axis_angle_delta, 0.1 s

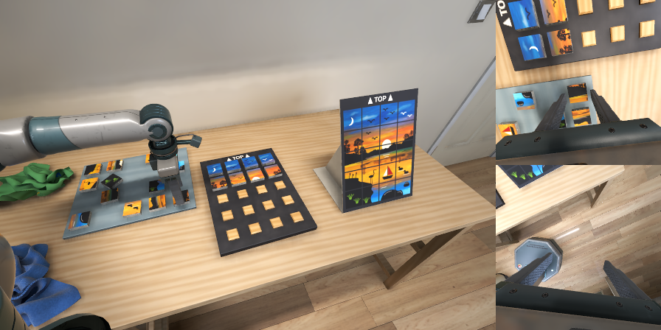R 386 -462 274, 0 0 -100, 0 -100 0, 128. L 507 366 49, 0 1 -100, -83 -55 0, 61. Base. Head 17 44. Camera 132 24 612, 69 21 -70, 29 -96 0

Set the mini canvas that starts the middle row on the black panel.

right position: 0.0 0.0 0.0; rotation: -0.40 -0.92 0.03 0.1
left position: 0.1 0.1 -0.7; rotation: 0.44 0.43 0.79 0.1
base: 0.0 0.0 0.0
